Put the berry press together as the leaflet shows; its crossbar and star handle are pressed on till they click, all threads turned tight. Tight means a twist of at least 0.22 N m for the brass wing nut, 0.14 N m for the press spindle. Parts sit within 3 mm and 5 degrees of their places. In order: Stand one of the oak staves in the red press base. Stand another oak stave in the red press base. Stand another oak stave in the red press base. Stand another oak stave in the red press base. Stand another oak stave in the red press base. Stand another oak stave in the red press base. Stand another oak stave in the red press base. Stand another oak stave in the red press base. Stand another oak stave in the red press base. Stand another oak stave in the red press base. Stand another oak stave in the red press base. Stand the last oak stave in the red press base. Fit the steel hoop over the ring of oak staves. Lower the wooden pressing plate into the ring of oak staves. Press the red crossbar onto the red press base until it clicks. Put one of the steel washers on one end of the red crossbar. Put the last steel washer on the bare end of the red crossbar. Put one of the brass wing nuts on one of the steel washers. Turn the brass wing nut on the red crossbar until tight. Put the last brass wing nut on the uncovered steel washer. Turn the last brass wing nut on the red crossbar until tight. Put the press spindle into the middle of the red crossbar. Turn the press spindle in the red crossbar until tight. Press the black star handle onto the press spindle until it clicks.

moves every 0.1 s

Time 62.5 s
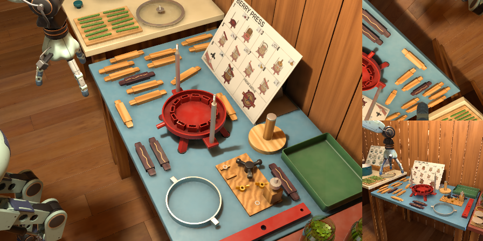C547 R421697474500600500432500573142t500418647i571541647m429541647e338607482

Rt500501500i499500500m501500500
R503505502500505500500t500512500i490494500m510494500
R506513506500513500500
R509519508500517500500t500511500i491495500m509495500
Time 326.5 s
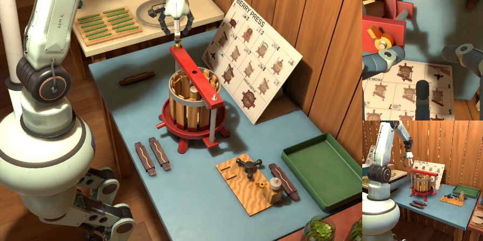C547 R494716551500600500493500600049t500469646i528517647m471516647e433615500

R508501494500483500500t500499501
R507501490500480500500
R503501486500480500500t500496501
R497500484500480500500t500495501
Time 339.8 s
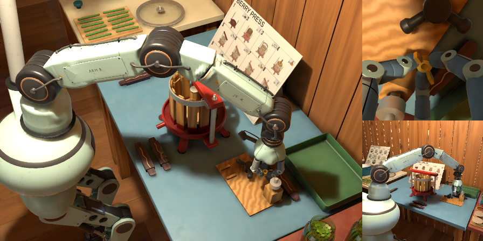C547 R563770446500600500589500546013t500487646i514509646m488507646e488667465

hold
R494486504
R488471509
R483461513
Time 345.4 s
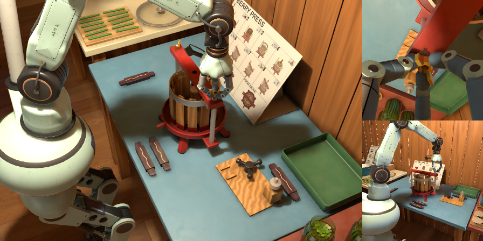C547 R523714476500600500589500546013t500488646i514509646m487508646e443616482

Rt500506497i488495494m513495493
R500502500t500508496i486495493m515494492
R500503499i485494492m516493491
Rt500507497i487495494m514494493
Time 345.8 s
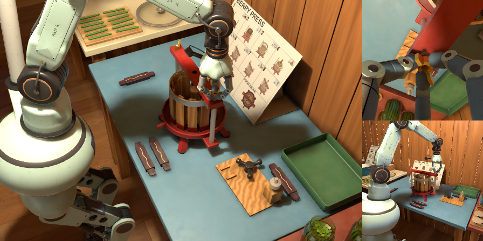C547 R523715476500600500589500546012t500488646i514509646m488508646e443616482

Rt500505498i489496495m512495494
Rt500506497i488496494
Rt500508496i486495493m514494492
Rt500509496i484494492m515494492
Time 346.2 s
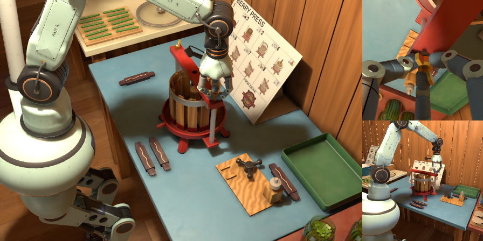C547 R523715476500600500589500546012t500488646i514509646m488507646e443617482

R501503500
R501505500
R501505500
R501504500
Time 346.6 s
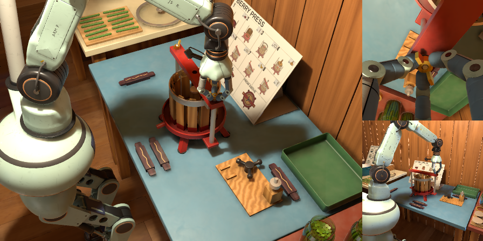C547 R523716476500600500589500546012t500488646i514508646m488507646e444617482

R501503499
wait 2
R501503500501525500500
R501503500501550500500
R501503500500559500500
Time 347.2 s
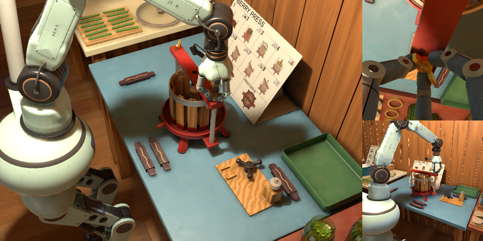C547 R523716477500600500599500512012t500488647i515507646m490508645e444617482

R502503500500560500500i482497492m512492493
R502503500500560500500
R502503499500560500500
R502503499501560500500
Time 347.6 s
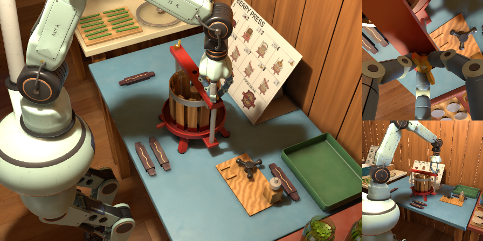C547 R523716477500600500571500429012t500487647i514507646m489507645e444617483

R502503499501560500500
R502503498500560500500
R502503498500559500500
R502503498500560500500
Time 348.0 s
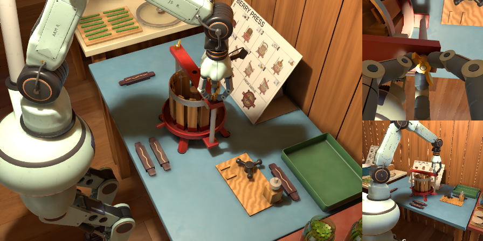C547 R524717477500600500490500401012t500487647i513507646m488506646e444617483

R501503498500560500500
R501502498500561500500
R501502498500556500500
R500503498500534500500
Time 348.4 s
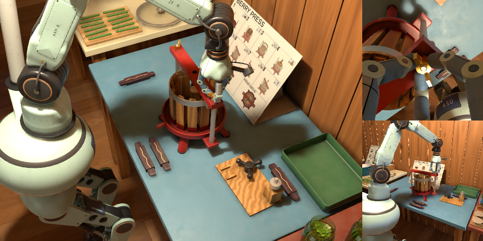C547 R524717477500600500422500437012t500487647i512508646m487506646e444617483

R500503498500512501500
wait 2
R499502498t500507497i489497495m512496495
Rt500502499i496499499m504499499
Rt500499500i501501500m499501500
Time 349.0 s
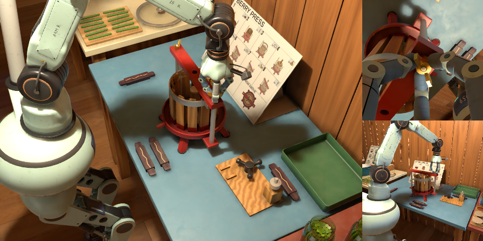C547 R524717477500600500411500454013t500487647i512508646m486506646e445617482

Rt500497500i503502500m497502500
Rt500495500i504503500m496503500
Rt500481499i515508500m486510500
Rt500477498m482514499
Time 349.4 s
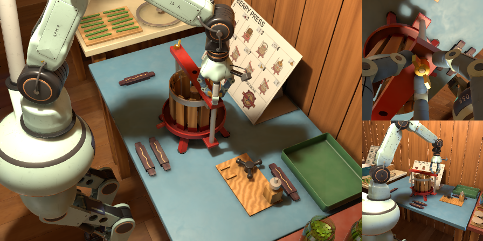C547 R524717477500600500411500454033t500475647i520513646m478511646e445617482

Rt500484499m484513499
Rt500496500m495504500
Rm502499501
hold
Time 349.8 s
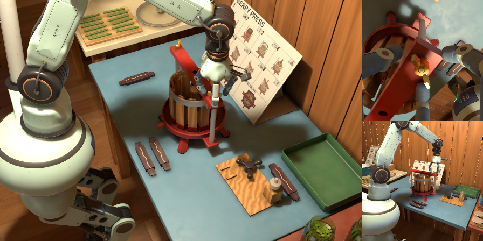C547 R524717477500600500411500454053t500466646i528517646m469518646e445617482

hold
Rt500501500
R499500500
R498499499
R497498499
